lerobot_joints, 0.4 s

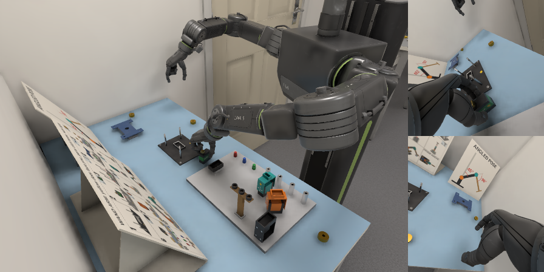R joints 115 83 -107 123 72 -67 43, 473 -339 153, 0 0 -100, 100 0 0, 34, tips 13 7 105, 12 71 106, 5 36 62, -9 34 55, -18 32 50. L joints 103 34 -120 115 67 -32 37, 462 20 27, 0 0 -100, -54 84 0, 34, tips 13 -16 104, 20 -62 105, 5 -62 105, -8 -34 55, -18 -33 50. Torso joints 572. Base. Camera 634 656 557, -21 -79 -57, -96 29 -4
{"right_j1.pos": 115.1, "right_j2.pos": 83.4, "right_j3.pos": -107.0, "right_j4.pos": 122.8, "right_j5.pos": 72.1, "right_j6.pos": -66.9, "right_j7.pos": 43.2, "right_grip.pos": 42, "right_thumb_x.pos": 12.7, "right_thumb_y.pos": 7.2, "right_thumb_z.pos": 104.7, "right_index_x.pos": 12.3, "right_index_y.pos": 71.4, "right_index_z.pos": 105.5, "right_middle_x.pos": 5.0, "right_middle_y.pos": 36.3, "right_middle_z.pos": 62.4, "right_ring_x.pos": -8.7, "right_ring_y.pos": 34.2, "right_ring_z.pos": 55.2, "right_little_x.pos": -18.0, "right_little_y.pos": 32.4, "right_little_z.pos": 50.3, "left_j1.pos": 102.7, "left_j2.pos": 34.2, "left_j3.pos": -119.9, "left_j4.pos": 115.1, "left_j5.pos": 66.6, "left_j6.pos": -32.1, "left_j7.pos": 36.9, "left_grip.pos": 42, "left_thumb_x.pos": 12.6, "left_thumb_y.pos": -16.0, "left_thumb_z.pos": 104.2, "left_index_x.pos": 19.7, "left_index_y.pos": -62.3, "left_index_z.pos": 105.3, "left_middle_x.pos": 5.3, "left_middle_y.pos": -62.4, "left_middle_z.pos": 105.1, "left_ring_x.pos": -8.2, "left_ring_y.pos": -34.3, "left_ring_z.pos": 55.1, "left_little_x.pos": -17.9, "left_little_y.pos": -32.5, "left_little_z.pos": 49.7, "t1.pos": 572.1, "forward.pos": 0.0, "left.pos": 0.0, "turn_left.pos": 0.0}

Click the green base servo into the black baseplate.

{"right_j1.pos": 115.1, "right_j2.pos": 83.4, "right_j3.pos": -107.0, "right_j4.pos": 122.8, "right_j5.pos": 72.1, "right_j6.pos": -66.9, "right_j7.pos": 43.2, "right_grip.pos": 43, "right_thumb_x.pos": 12.6, "right_thumb_y.pos": 7.3, "right_thumb_z.pos": 104.7, "right_index_x.pos": 12.3, "right_index_y.pos": 71.4, "right_index_z.pos": 105.5, "right_middle_x.pos": 5.0, "right_middle_y.pos": 36.3, "right_middle_z.pos": 62.5, "right_ring_x.pos": -8.7, "right_ring_y.pos": 34.3, "right_ring_z.pos": 54.4, "right_little_x.pos": -17.8, "right_little_y.pos": 32.3, "right_little_z.pos": 50.4, "left_j1.pos": 102.0, "left_j2.pos": 34.2, "left_j3.pos": -119.9, "left_j4.pos": 115.0, "left_j5.pos": 65.5, "left_j6.pos": -32.0, "left_j7.pos": 37.4, "left_grip.pos": 34, "left_thumb_x.pos": 12.6, "left_thumb_y.pos": -21.0, "left_thumb_z.pos": 104.2, "left_index_x.pos": 19.8, "left_index_y.pos": -57.3, "left_index_z.pos": 105.3, "left_middle_x.pos": 5.3, "left_middle_y.pos": -57.4, "left_middle_z.pos": 105.1, "left_ring_x.pos": -8.2, "left_ring_y.pos": -34.4, "left_ring_z.pos": 54.3, "left_little_x.pos": -17.8, "left_little_y.pos": -32.4, "left_little_z.pos": 49.6, "t1.pos": 572.1, "forward.pos": 0.1, "left.pos": 0.0, "turn_left.pos": 0.0}
